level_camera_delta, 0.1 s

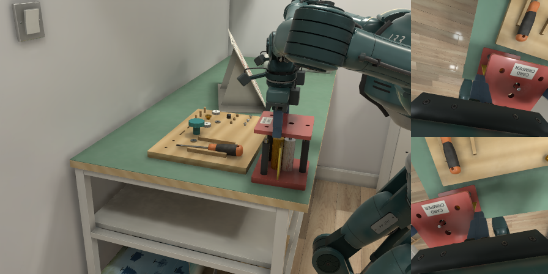R 227 357 1050, 0 100 -5, 30 4 95, 0. L 178 358 889, 3 100 4, 29 -4 96, 0. Base. Camera 1310, 1 39 92, 100 -1 0

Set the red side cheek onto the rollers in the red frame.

R498513494497500502500 L503513506503500499501 B500500500
